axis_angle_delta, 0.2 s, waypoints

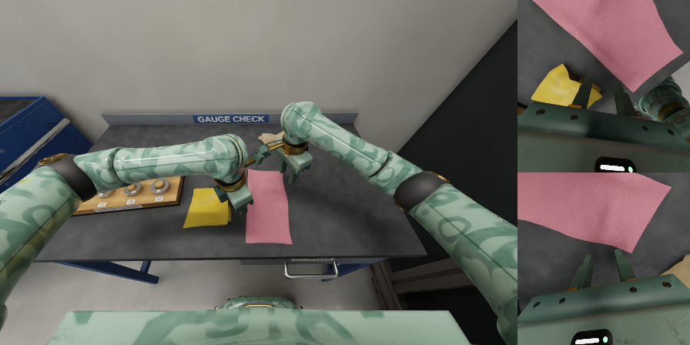R 493 -94 894, -1 1 -100, 86 52 0, 39. L 387 55 893, 3 -6 -100, -86 -51 1, 39. Base. Head 0 52. Camera 151 0 1343, 62 0 -79, 0 -100 0

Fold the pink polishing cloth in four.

right position: -1.4 -0.5 -0.3; rotation: -0.13 0.00 -0.99 7.6
left position: 1.0 -0.2 -0.1; rotation: 0.00 -0.06 -1.00 7.5
base: 0.0 0.0 0.0
